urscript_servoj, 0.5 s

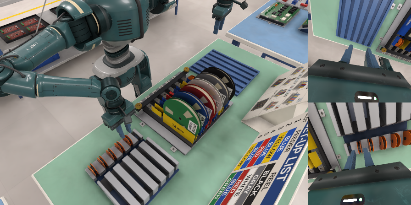R joints 104 76 -123 131 -111 68 -121, 361 -299 80, 21 0 -98, 0 -100 0, 24. L joints 105 87 -91 127 98 -101 47, 321 363 218, 1 1 -100, 11 -99 -1, 40. Torso joints 496. Base. Camera 734 -545 757, -44 48 -76, 73 68 1
servoj([1.8227, 1.3262, -2.1398, 2.2950, -1.9301, 1.1787, -2.1072]) # right
rq_move(200) # right
servoj([1.8356, 1.5242, -1.5880, 2.2196, 1.7166, -1.7605, 0.8146]) # left
rq_move(163) # left
set_torso([0.496])
set_base([0.000, 0.000, 0.0000])

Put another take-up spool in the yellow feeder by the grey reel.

servoj([1.7257, 1.2803, -2.1722, 2.2586, -2.0439, 1.0986, -2.0360]) # right
